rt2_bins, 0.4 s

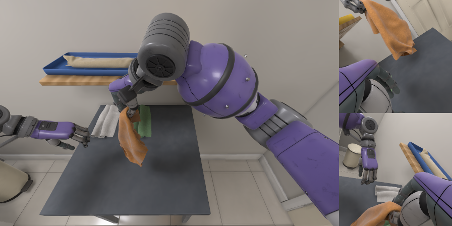R 423 111 306, 4 6 -100, 57 82 7, 0, tips 16 45 122, 21 58 125, 4 58 124, -12 54 122. L 428 341 132, 10 -13 -99, -25 96 -15, 34, tips 15 -22 124, 21 -71 126, 4 -71 125, -13 -72 121. Base. Head 0 45. Camera 166 0 561, 71 0 -70, 0 -100 0

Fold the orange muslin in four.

0 128 128 129 128 128 128 255 128 128 128 128 128 128 128 128 128 128 128 128 128 128 128 128 128 128 166 128 128 128 128 128 128 128 128 128 128 128 128 128 128 128 128 128
